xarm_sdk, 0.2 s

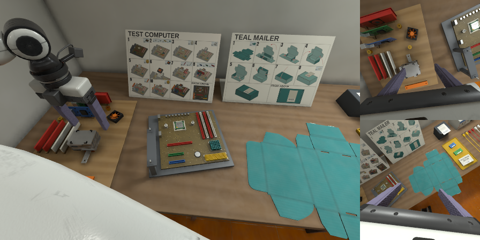R 369 -219 389, 42 3 -91, -34 -92 -19, 128. L 307 421 143, 1 0 -100, 25 -97 0, 98. Base. Camera 140 31 529, 59 26 -77, 40 -92 0
right.set_servo_cartesian([368.6, -218.9, 389.3, -168.4, -22.3, -24.8])
right.set_gripper_position(850)
left.set_servo_cartesian([307.4, 420.9, 143.2, 179.8, -0.4, 14.8])
left.set_gripper_position(652)
base.move(0.0, 0.0, 0.0)

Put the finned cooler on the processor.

right.set_servo_cartesian([368.8, -218.9, 389.2, -168.4, -22.4, -24.8])
left.set_servo_cartesian([284.0, 447.8, 129.8, 180.0, -0.1, 20.8])
